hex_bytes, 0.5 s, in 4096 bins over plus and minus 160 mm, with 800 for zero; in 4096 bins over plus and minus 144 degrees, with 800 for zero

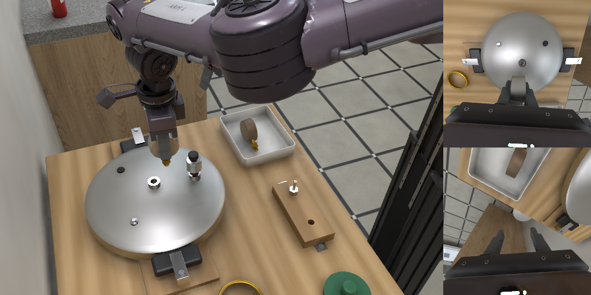R -25 636 895, -27 95 15, -55 -2 -84, 56. L -113 596 607, 0 100 0, -24 0 97, 23. Base. Camera 779, 0 70 71, 100 0 0

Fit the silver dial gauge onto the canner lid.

68F82D77B881894A897CD9558A98258027FA77AFFF800800800
